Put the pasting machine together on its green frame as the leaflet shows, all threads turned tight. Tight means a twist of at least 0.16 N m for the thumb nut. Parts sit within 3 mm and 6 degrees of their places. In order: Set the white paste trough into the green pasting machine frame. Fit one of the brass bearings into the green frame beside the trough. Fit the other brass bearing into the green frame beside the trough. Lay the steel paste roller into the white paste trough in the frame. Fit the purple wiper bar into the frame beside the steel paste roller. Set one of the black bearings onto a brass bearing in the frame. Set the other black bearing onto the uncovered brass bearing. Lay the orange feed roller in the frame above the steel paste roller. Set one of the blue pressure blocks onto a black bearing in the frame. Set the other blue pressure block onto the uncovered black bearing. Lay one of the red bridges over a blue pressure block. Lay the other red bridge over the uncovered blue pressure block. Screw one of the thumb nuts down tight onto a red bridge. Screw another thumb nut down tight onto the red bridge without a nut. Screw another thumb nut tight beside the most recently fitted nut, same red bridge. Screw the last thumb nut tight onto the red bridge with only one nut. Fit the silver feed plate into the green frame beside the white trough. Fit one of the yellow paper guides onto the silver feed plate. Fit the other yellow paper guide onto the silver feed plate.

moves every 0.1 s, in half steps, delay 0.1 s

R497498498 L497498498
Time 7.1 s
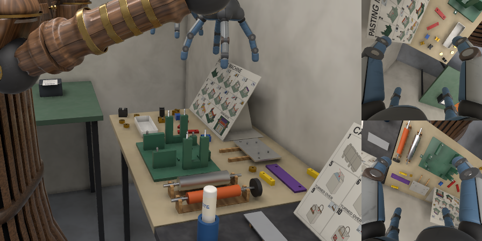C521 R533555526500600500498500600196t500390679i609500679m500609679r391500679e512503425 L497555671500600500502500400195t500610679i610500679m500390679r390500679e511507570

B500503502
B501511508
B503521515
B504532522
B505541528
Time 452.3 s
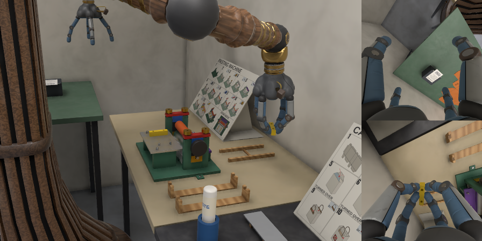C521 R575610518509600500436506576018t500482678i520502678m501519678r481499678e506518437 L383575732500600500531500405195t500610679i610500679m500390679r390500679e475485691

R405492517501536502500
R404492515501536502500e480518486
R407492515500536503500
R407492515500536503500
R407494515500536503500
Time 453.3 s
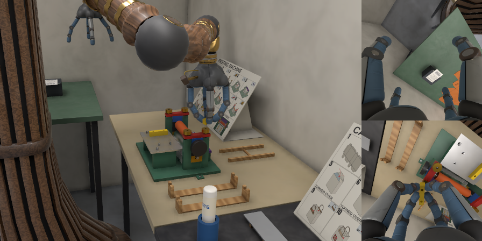C521 R527606526507600495495505600018t500482679i520502678m501519678r481499678e492533430 L383575732500600500531500405195t500610679i610500679m500390679r390500679e475485691

R408502514500534500500e485538513
R417504515500530503500e506508510
R430506511500526503500e512500511
R448512508498520501500t500508496i489493494m495492496r507505497e504514510
R461516505498514501500
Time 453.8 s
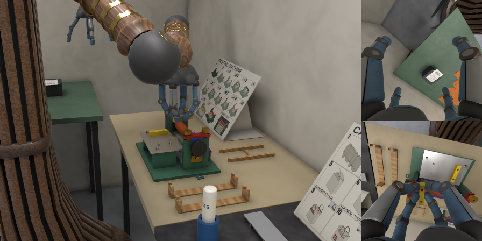C521 R501607531505600493530505595018t500482679i520502678m501519678r481499678e489540432 L383575732500600500531500405195t500610679i610500679m500390679r390500679e475485691

R467520505501512502500
R470520502501512502500
R470524502500510503500
R473528503500508500500
R479542503500508500500
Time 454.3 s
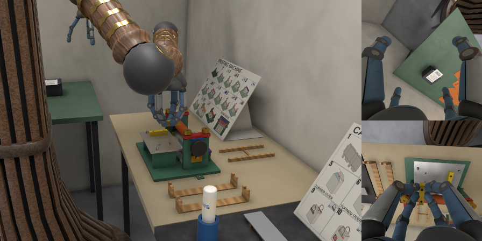C521 R492613532503600493541505591018t500482679i520502678m501519678r481499678e485547433 L383575732500600500531500405195t500610679i610500679m500390679r390500679e475485691

R483552502500506500500
R490552501
R496542498
R499522498
R499506498
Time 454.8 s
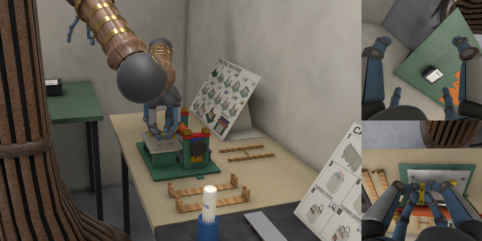C521 R488626533503600492545506589018t500482679i520502678m501519678r481499678e482552434 L383575732500600500531500405195t500610679i610500679m500390679r390500679e475485691

hold
Rt499508496i490493495m495492496r507505496
hold
R497500497501498502500
R495504494501494504500
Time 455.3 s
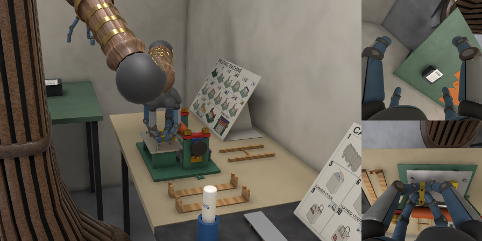C521 R488627533502600493545505589018t500482679i520502679m501519678r481499678e482552434 L383575732500600500531500405195t500610679i610500679m500390679r390500679e475485691

R495506494
R497508497
R499508498500498500500
R499508498
R499508498
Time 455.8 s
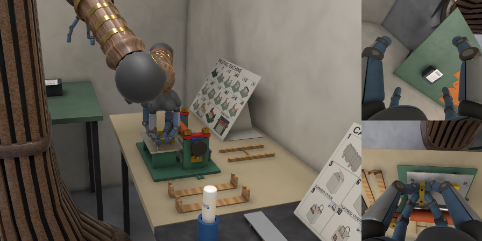C521 R487629532501600493542506591018t500482679i520502679m501519678r481499678e481551433 L383575732500600500531500405195t500610679i610500679m500390679r390500679e475485691

R499508498
hold
hold
hold
Rt500504498i495497497m497496498r503502498
Rt500501500i499500500m500499500r501500500
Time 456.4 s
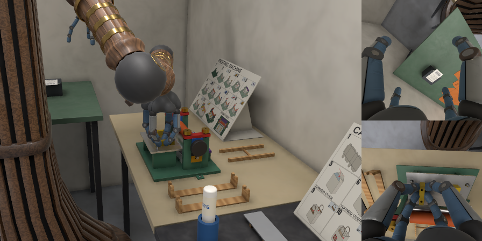C521 R487630532501600493542506591018t500482679i520502679m501519678r481499678e481551433 L383575732500600500531500405195t500610679i610500679m500390679r390500679e475485691

Rt500499500i501500500m500501500r499500500
Rt500498500i502499500m500502500r498501500
Rt500498500i502499500m499502500r498501500
Rt500497500i503499500m499503500r497501500
Rt500491500i507498500m499507500r492501500
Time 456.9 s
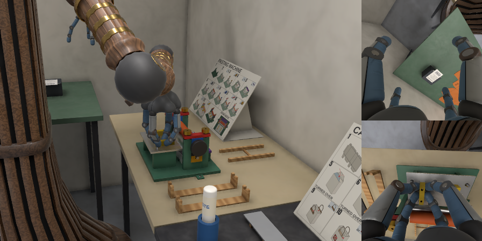C521 R487630532501600493542506591022t500480679i522503679m502521678r479498678e481551433 L383575732500600500531500405195t500610679i610500679m500390679r390500679e475485691

Rt500493500i506498500
R497500500i504498500m499504501r496501501
Ri501499500
hold
Rt500498500
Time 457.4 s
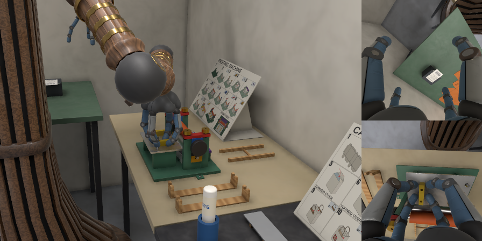C521 R487630532501600493542506591036t500473679i528500679m500528679r472500679e481551434 L383575732500600500531500405195t500610679i610500679m500390679r390500679e475485691

R496496495t500496500i502500500m500503500r498500500
R492490494t500495500
R490476495
R495458497t500497501
R502442490t500501500
R510436478503500500500t500502500
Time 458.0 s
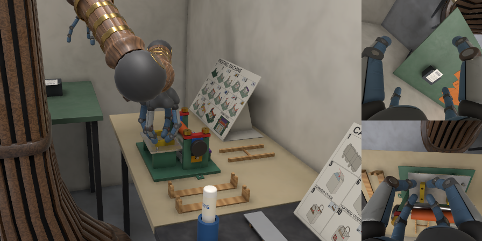C521 R486625532501600493542506591043t500468679i530500679m500530679r470500679e481550433 L383575732500600500531500405195t500610679i610500679m500390679r390500679e475485691

R520438456
R530444434503500500500
R535450421504500502500
R535452419506502500500
R535452421
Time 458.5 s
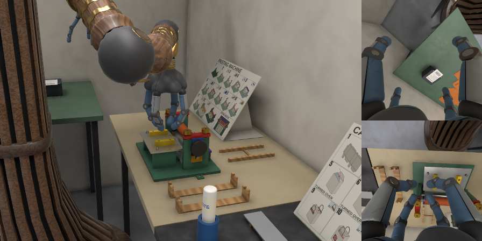C521 R493608518500600496542503591041t500470679i530500679m500531679r470500679e474535418 L383575732500600500531500405195t500610679i610500679m500390679r390500679e475485691

R535454424503500500500e439440449
R530462437504500502500
R520472456503500500500
R512484474
R504492489
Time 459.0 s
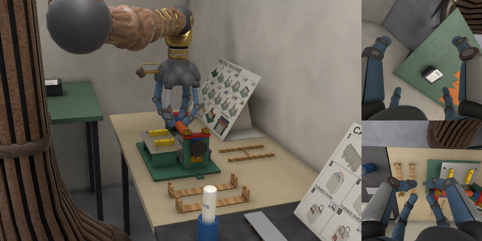C521 R501597500500600500542500591041t500470679i530500679m500531679r470500679e458520405 L383575732500600500531500405195t500610679i610500679m500390679r390500679e475485691

R499498498
hold
hold
hold
hold
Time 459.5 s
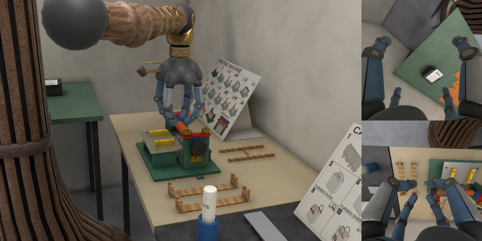C521 R502597499500600500542500591041t500470679i530500679m500531679r470500679e457518405 L383575732500600500531500405195t500610679i610500679m500390679r390500679e476485691

R497500500
hold
hold
hold
hold
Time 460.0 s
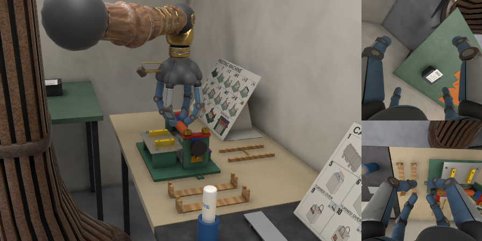C521 R502597499500600500542500591041t500470679i530500679m500531679r470500679e457518405 L383575732500600500531500405195t500610679i610500679m500390679r390500679e476485691

done
